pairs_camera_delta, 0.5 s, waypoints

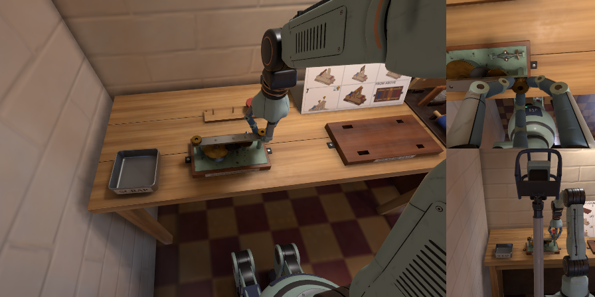R 115 -49 589, -1 55 83, 89 38 -24, 23, tips 0 -20 146, 17 10 146, -17 10 146. Base. Camera 575, 0 -56 -83

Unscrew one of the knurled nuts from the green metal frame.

position x=+0 y=+0 z=-1 rotation rx=+0.5 ry=-34.5 rz=-52.2 grip=-16 thumb thumb_x=+0 thumb_y=+12 thumb_z=-6 index index_x=-16 index_y=-10 index_z=-9 middle middle_x=+14 middle_y=-9 middle_z=-8 | base forward=+0 left=+0 turn_left=+0.0
